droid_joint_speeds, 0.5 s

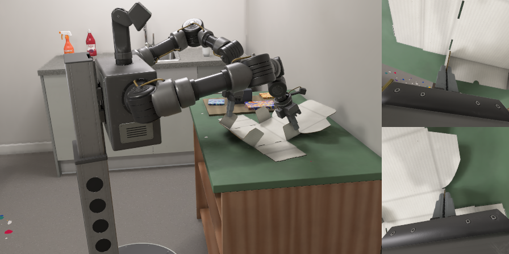R joints 104 12 -111 74 -63 -5 -30, 711 -128 61, 45 2 -89, 4 -100 0, 2. L joints 114 9 -115 91 -70 33 -7, 508 89 78, -18 -1 -98, 5 -100 0, 2. Torso joints 645. Base. Camera -154 -1461 652, 28 89 -35, 95 -31 -4

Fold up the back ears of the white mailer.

[-0.01, 0.22, -0.05, 0.72, 0.17, -0.90, 0.35, 1.00, -0.03, -0.13, -0.10, -0.32, -0.06, 0.29, -0.23, 1.00, 0.000, 0.000, 0.000, 0.000]
